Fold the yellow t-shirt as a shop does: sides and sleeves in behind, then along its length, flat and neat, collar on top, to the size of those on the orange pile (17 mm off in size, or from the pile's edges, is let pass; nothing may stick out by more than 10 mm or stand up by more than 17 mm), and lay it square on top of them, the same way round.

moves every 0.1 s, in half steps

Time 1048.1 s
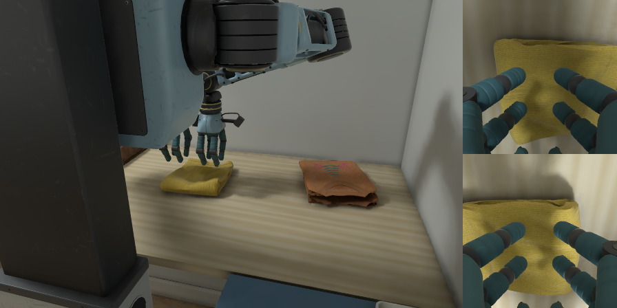C523 R486596466500600500475500403024t518480631i519520631m481520631r481480631e550514433 L460596473501600500525499597024t519520631i519480631m481480631r481521631e383539472

R486504446 L486504446
R488504450 L488504450
R489504455 L489504455
R491504459e501500499 L491504459
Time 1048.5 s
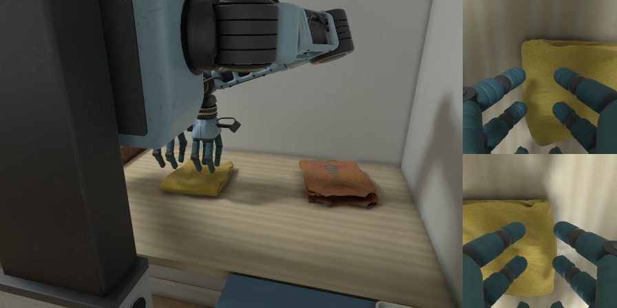C523 R484597457500600500475500403024t518480631i519520631m481520631r481480631e551515433 L458597464500600500525500597024t519520631i519480631m481480631r481521631e381541470

R492504463e500498500 L490504465
R490504467 L492504466
R492504469 L492504469
R493502473 L493502473
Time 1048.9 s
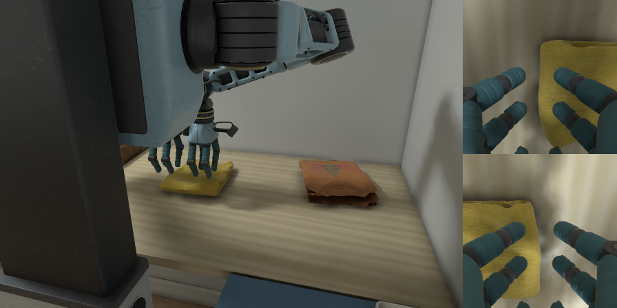C523 R482598451500600500475500403024t518480631i519520631m481520631r481480631e551515433 L456597457500600500525500597024t519520631i519480631m481480631r481521631e380541470

L495502483
hold
R499500496
hold
hold
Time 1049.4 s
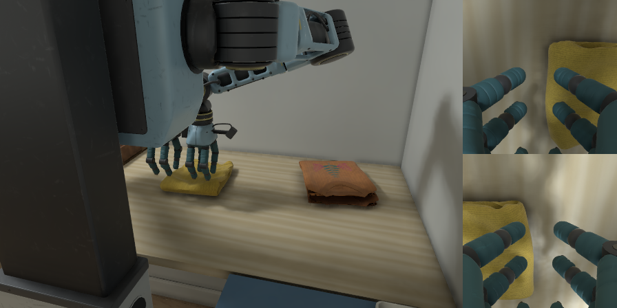C523 R481598449500600500475500403024t518480631i519520631m481520631r481480631e551515433 L455598456500600500525500597024t519520631i519480631m481480631r481521631e380542469

R501502501 L500502500
R501504504 L500504503
R503508509 L500508508
R503510509 L498510510
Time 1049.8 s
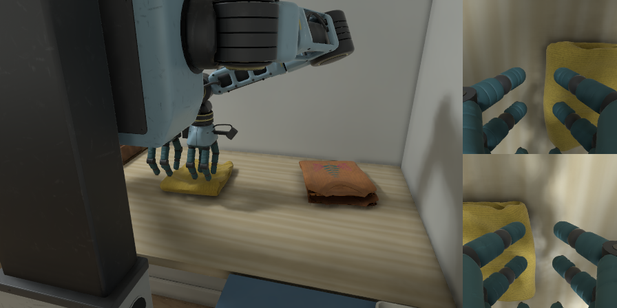C523 R482599450500600499475499403024t518480631i519520631m481520631r481480631e551516433 L455599457500600500525500597024t519520631i519480631m481480631r481521631e380542469

R504512510 L500512511
R504514510 L500514511
R504516510 L500516511
R504520510 L498518510
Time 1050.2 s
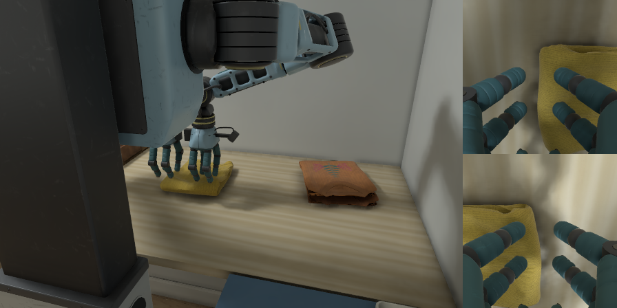C523 R483601451500600499475499403024t518480631i519520631m481520631r481480631e551517433 L455601459500600500525500597024t519520631i519480631m481480631r481521631e380542469

R503522509 L498522510
R501524507 L500526508
R501526504 L500528506
R500528503 L500528503
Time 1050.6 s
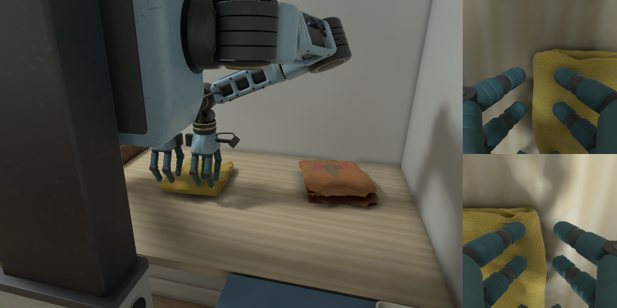C523 R483606453500600499475499403024t518480631i519520631m481520631r481480631e550519433 L455606461500600500525500597024t519520631i519480631m481480631r481521631e380544468

R501528501 L501526501
R500526500 L500526500
R500524500 L500524500
R500522500 L499522499
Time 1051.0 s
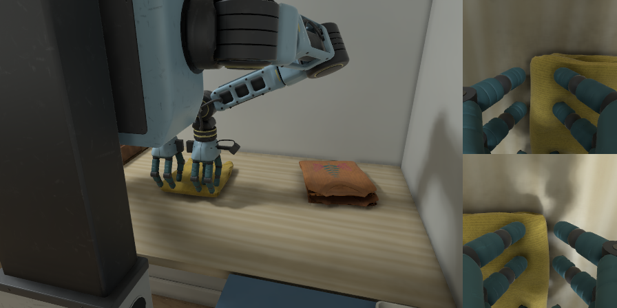C523 R483611454500600499475499403024t518480631i519520631m481520631r481480631e549522433 L455611461500600500525500597024t519520631i519480631m481480631r481521631e380545467

R500518500 L500518500
R500516500 L500516500
R499514499 L500512500
R499512499 L499510499
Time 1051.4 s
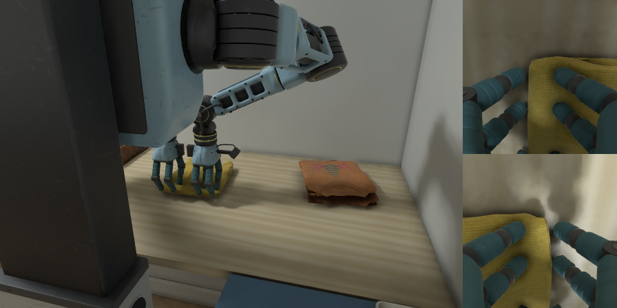C523 R483614454500600499475499403024t518480631i519520631m481520631r481480631e548524433 L456613461500600500525500597024t519520631i519480631m481480631r481521631e380546467

L499506499
L500504497
hold
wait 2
Rr500501501
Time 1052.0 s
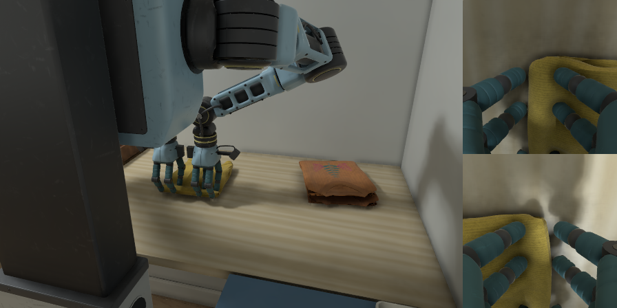C523 R483614454500600500475500403024t518480631i519520631m481520631r481480631e548524433 L456614461500600500525500597024t519520631i519480631m481480631r481520631e380546467

hold
Lr500499500
L499500499
R500502497503500500500 L499500499503500500500t499501500
R500502497507500499500t500502500i500499500m500499500r500503500 L499502499507500499500t499500500i500501500
R500504497510500499500t500505500i500495500m500495500r500506500 L500502500510500499500t500496500i500505500m500504500r500495500
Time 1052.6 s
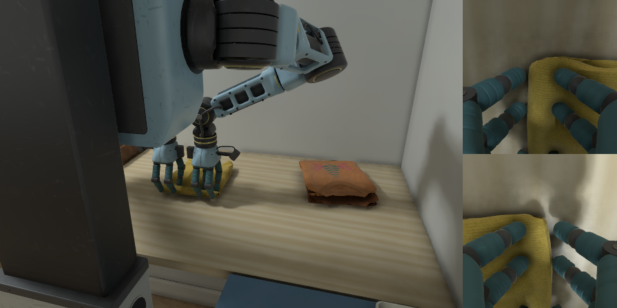C523 R483614454500600502475502403022t518481631i519519631m481520631r481482632e548524433 L456614461501600502525498597024t518520631i519480631m481480631r481520631e380547467

R500502500511500497500t500505500r500506499e497496503 L500504500511500497500
R500502500509500497500t500505500i500495500m500495500r500506499 L501502501509500497500t500496500i500505500m500504500
R500502503t500505500i500495500m500495500r500506499 L501502501t500496500i500505500m500504500r500495500
R501502504t500505500i500495500m500495500 L500502503t500496500i500505500m500504500
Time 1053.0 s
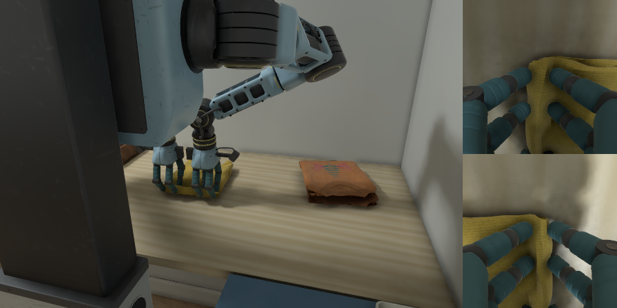C523 R483615454502600507475507403010t518487631i519514631m481514631r481488631e548524434 L456615462502600507525493597013t518515631i519486631m481484631r481515631e380547466

R501502504t500506500i500495500m500495500r500505500 L500502503t500496500i500505500m500504500r500495500
R501500504t500506500i500494500m500495500r500504500 L501500504t500495500i500505500m500505500r500495500
Rt500506500i500494500m500494500r500505500 Lt500495500i500505500m500505500r500495500
R501502504t500507499i500493499m500494499r500505500 L500502503t500495500i500506500m500505500r500494500
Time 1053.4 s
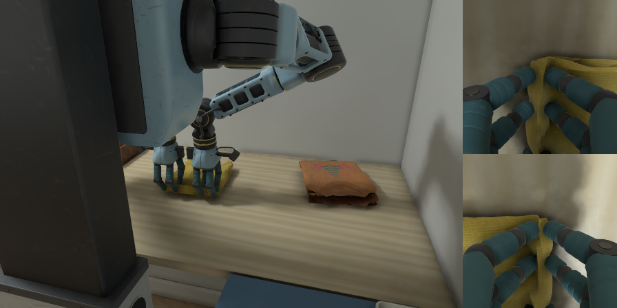C523 R483615455502600507475507403002t518493632i519511632m481512632r481490632e547524434 L456615462502600507525493597006t518511632i519489632m481487632r481512632e380546466

Rt500507499i500492499m500493499r500506500 Lt500494500i500507500m500506500r500493500
Rt500505499i500496498m500497499r500507499 Lt500494499i500508499m500506499r500493499
Rt500504498i500494497m500495498r500504498 L500502500t500498499i500503498m500508499r500496498
Rt500516492i500475487m500476488r500522488 Lt500490496i500516493m500514494r500484493
Rt500526484i500460474m500461475r500535475 Lt500479489i500532480m500530482r500468481
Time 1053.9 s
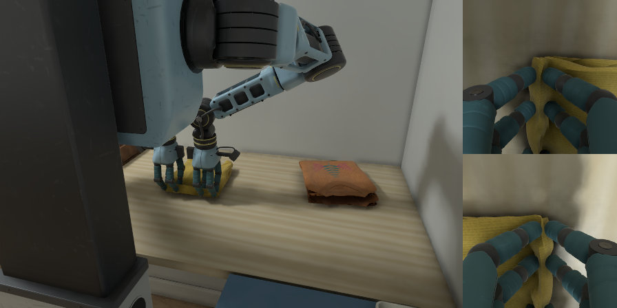C523 R483615455502600507475507403000t518495632i519511633m481512632r481493632e547524434 L456614463502600507525493597003t518509632i519490633m481489632r481511633e380546466

Rt500531477i500453462m500454463r500542464 Lt500470480i500543465m500541467r500456466
Lt500469479i500545462m500543465r500455463
Rm500456464
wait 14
R501502499
R501500499 L500500500
R501496499 L500496500
R500488500 L500488500
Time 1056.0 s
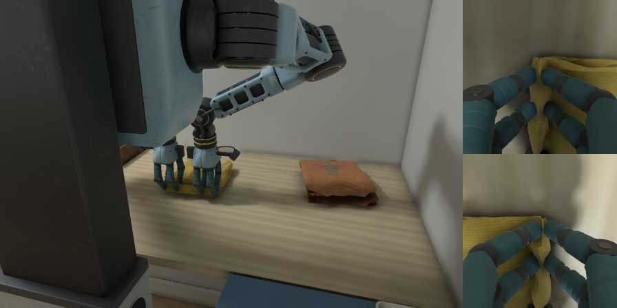C523 R484614456501600507475507403000t519495632i519511632m481510632r481493631e548523434 L456614463502600507525493597001t518508631i519491632m481490632r481510632e380546467

R501482501 L500482503
R500474503497500500500 L500474503499500501500
R500468503 L501468504
R500464506496500501500 L501464504496500501500
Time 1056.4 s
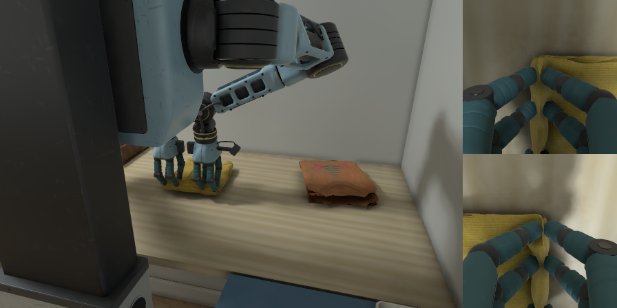C523 R484610456501600506475506403000t519495632i519511632m481510632r481493631e548521434 L456610463502600506525494597001t518508631i519491632m481490632r481510632e380545467

R503460509496500501500 L503460509496500501500
R504460510496500501500 L501458510496500501500
R503460511 L503460511
R501472507 L501472507
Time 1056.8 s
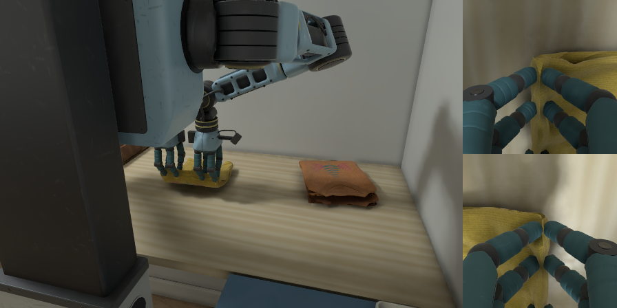C523 R484604458501600503475503403000t519495632i519511632m481510632r481493631e550518433 L457603465501600504525496597001t518508631i519491632m481490632r481510632e380542469

L500486503
hold
hold
hold
R500492503 L503492503
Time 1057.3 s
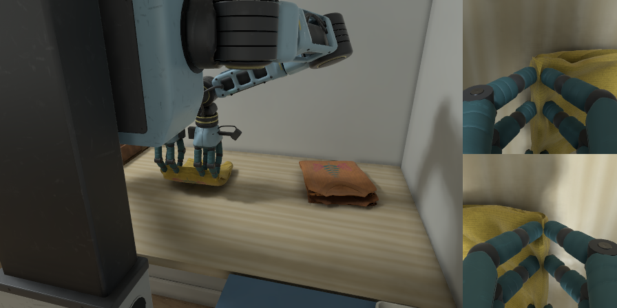C523 R484602459501600503475503403000t519495632i519511632m481510632r481493631e550517433 L457602466501600503525496597001t518508631i519491632m481490632r481510632e380542469

R503486509 L503486509
R504480513 L504480513
R504480513 L503480514
R503480514 L504480513
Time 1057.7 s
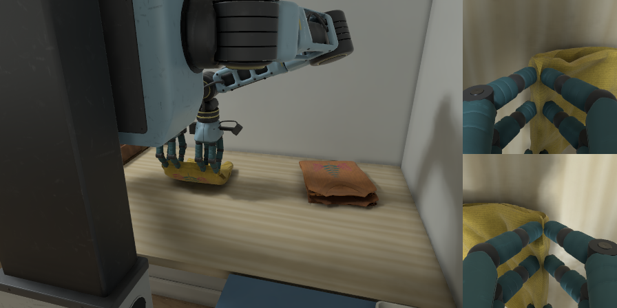C523 R485599461501600503475503403000t519495632i519511632m481510632r481493631e551516433 L457599468501600503525496597001t518508631i519491632m481490632r481510632e381540470

R503478514e501482501 L503478514
R504476516 L504476516
R505474517 L504474518
R505474520 L505474517
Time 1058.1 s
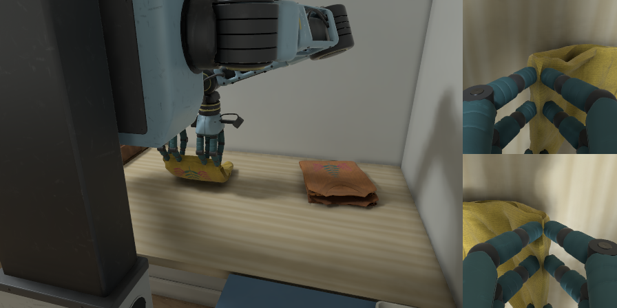C523 R486595464501600503475503403000t519495632i519511632m481510632r481493631e551513433 L458595471501600503525497597001t518508631i519491632m481490632r481510632e381539471

R505472520 L504472518
R507470521 L505470520
R507468521 L507466521
R507464524 L507466524
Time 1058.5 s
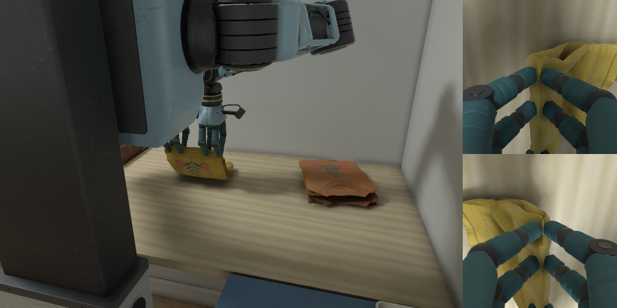C523 R487590468501600503475503403000t519495632i519511632m481510632r481493631e551511433 L459590475501600503525496597001t518508631i519491632m481490632r481510632e382537472

R507464524 L508462526
R507460527 L507460527
R507458530 L508458528
R510454533500498500500 L510456533
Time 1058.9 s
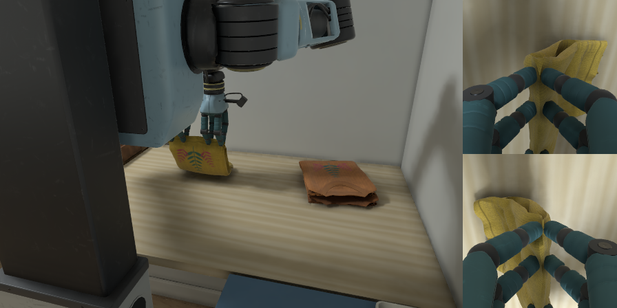C523 R489583473501600503475503403000t519495632i519511632m481510632r481493631e551508433 L461583480501600503525496597001t518508631i519491632m481490632r481510632e384533474

R511452537 L511454534500498500500
R515452538 L512450535
R515450538501498499500 L514448537500496500500
R515448536501496499500 L514446534
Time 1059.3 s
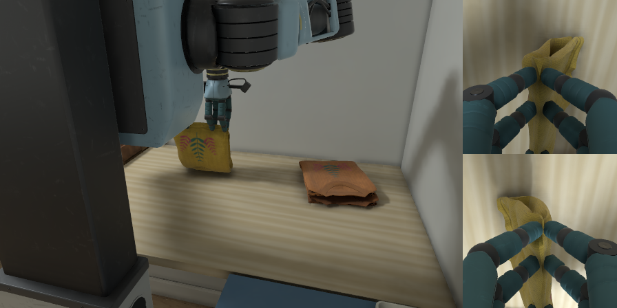C523 R491576479500600503476503403000t519495632i519511632m481510632r481493631e551505433 L463576486501600503524497597001t518508631i519491632m481490632r481510632e387529476

R514446531501494499500 L515446527501496499500
R517444523500494500500 L515446516501494499500
R520446514500492500500 L517446506501492499500e523468509
R530444507501490499500 L527444496503488500500e530454510
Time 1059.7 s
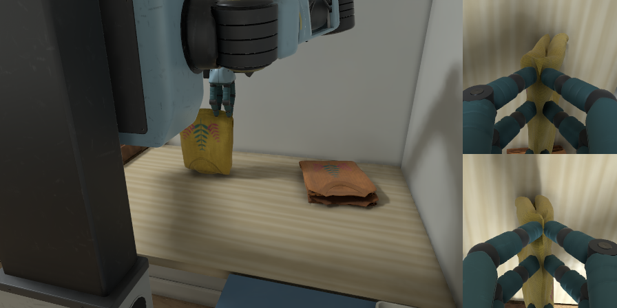C523 R494566484501600503479503402000t519495632i519511632m481510632r481493631e551501432 L466566490501600503521497598001t518508631i519491632m481490632r481510632e391525477

R540444503503486500500 L537442489503486500500e538446510
R550444499503482500500 L548444484503482500500e549446508
R555448499503480500500 L553448479501480499500e551450503
R555458496501480499500 L553458476501480499500e554456501
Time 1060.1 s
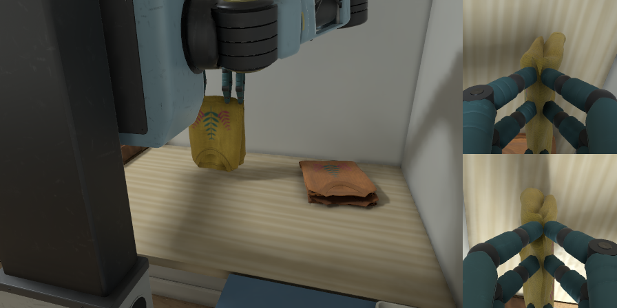C523 R502557485500600505489505401000t519495632i519511632m481510632r481493631e555498427 L473557488500600505511495599001t518508631i519491632m481490632r481510632e398516478

R554466495501480499500e526486469 L551466475501480499500e552468493
R550476493501480499500 L548474475503480500500t501470479
R550476493501480499500 L550476474501480499500
R545482492500480500500 L548482472501480499500
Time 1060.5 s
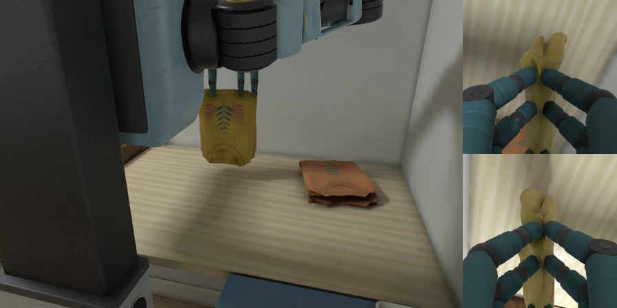C523 R511552484500600506501506400000t519495632i519511632m481510632r481493631e560496422 L482552484500600506499494600001t518508631i519491632m481490632r481510632e407511477

R545482492500480500500e513502485 L548482472501480499500e550480488
R545484492501480499500 L546484472501480499500m500542465e551470486
R543486492501480499500 L546486472501480499500e547470485
R541488491501480499500 L543488472501480499500
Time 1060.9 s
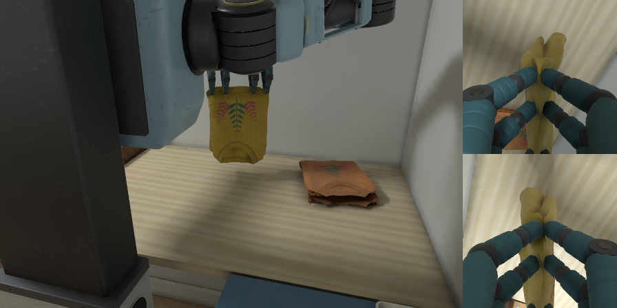C523 R520549483499600506514506401000t519495632i519511632m481510632r481493631e564497417 L492549479499600506486494599000t518507631i519491632m481490632r481510632e416507475

R540488492500480500500 L543486472501480499500
R538490490500480500500 L540490472500480500500
R537490492500482500500 L540490475500480500500
R534492492501482499500 L537492475501482499500
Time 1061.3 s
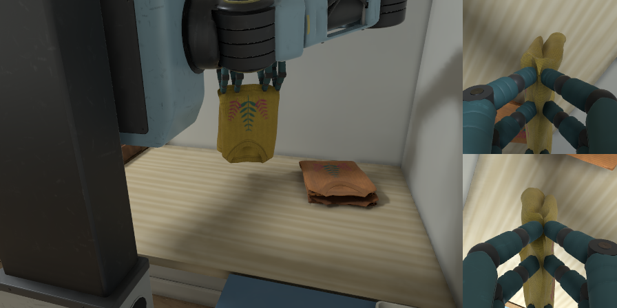C523 R527548481498600506525506403000t519495632i519511632m481510632r481493631e567497413 L500547474498600506475494597000t518507631i519491632m481490632r481509632e424504471

R531492492501484499500 L537492475501482499500
R528494489501484499500 L534494475501484499500
R527494490500484500500 L533494476500484500500
R527494490500486500500 L529496478501486499500
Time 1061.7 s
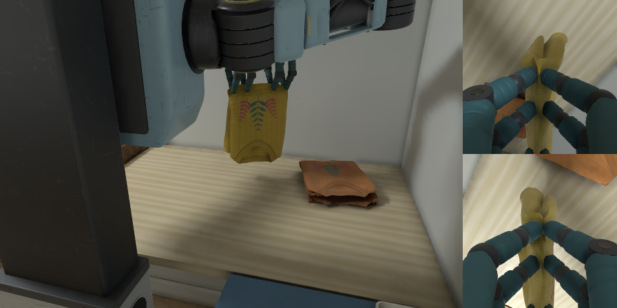C523 R533547480498600506535506406000t519495632i519511632m481510632r481493631e569498409 L506546470497600506465493594000t518507631i519491632m481490632r481509632e431503467

R524496490500486500500 L527496479501486499500e531482478
R523496492501488499500 L526496480501486499500e533480476
R520496492501488499500 L526496480500488500500
R520496492500488500500 L524498479500488500500
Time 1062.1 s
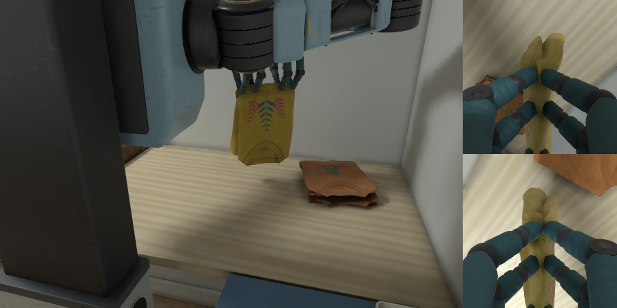C523 R537546479497600506541507409000t519495632i519511632m481510632r481493631e570499406 L511546467497600506458493591000t518507631i519491632m481490632r481509632e436501463

R518498490500488500500 L523498480501488499500
R517498492500488500500 L520498483501490499500
R516498493500490500500 L517498486501492499500
R510498493500492500500
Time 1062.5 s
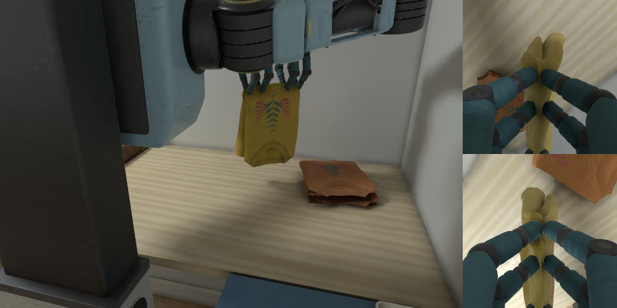C523 R541546478496600506547507412000t519495632i519511632m481510632r481493631e571500404 L515546464497600506454493588000t518507631i519491632m481490632r481509632e440500460

L503498494500496500500
L497498497
R497498500
hold
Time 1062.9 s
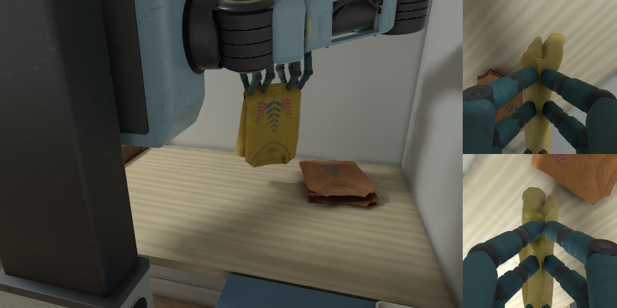C523 R541546477496600506548507413000t519495632i519511632m481510632r481493631e571500403 L515546464496600506453493588000t518507631i519491632m481490632r481509632e441500459

hold
hold
hold
L494498497
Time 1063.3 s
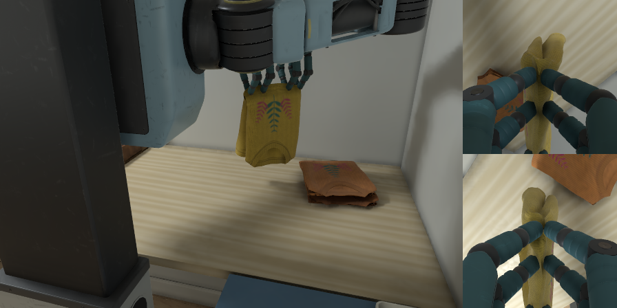C523 R541546477496600506548507413000t519495632i519511632m481510632r481493631e571500403 L516546464496600506453493588000t518507631i519491632m481490632r481509632e441500459

R494498497
hold
hold
hold
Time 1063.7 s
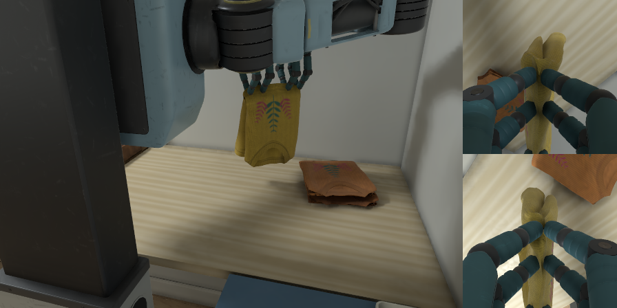C523 R541546477496600506548507413000t519495632i519511632m481510632r481493631e571500403 L515546464496600506453493588000t518507631i519491632m481490632r481509632e441500459

hold
hold
hold
hold
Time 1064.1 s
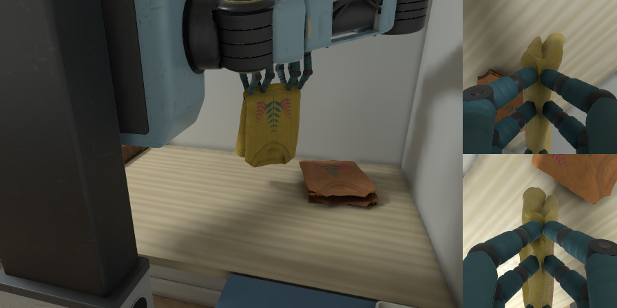C523 R541546477496600506548507413000t519495632i519511632m481510632r481493631e571500403 L515546464496600506453493588000t518507631i519491632m481490632r481509632e441500459

hold
hold
hold
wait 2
Re497476497
